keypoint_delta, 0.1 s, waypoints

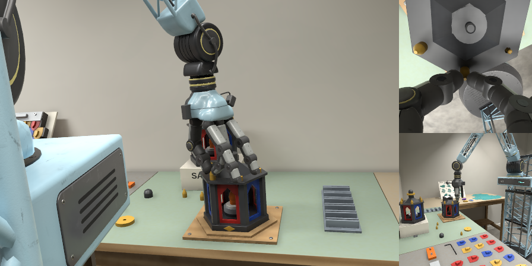R 7 252 853, 3 100 -1, 68 -2 -73, 3, tips 0 -15 175, 30 102 173, 0 11 177, -30 102 173. Camera 423, -2 20 98, 100 8 0

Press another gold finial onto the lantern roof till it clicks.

R501494500501500497495500503i500500500m500498500r500501499
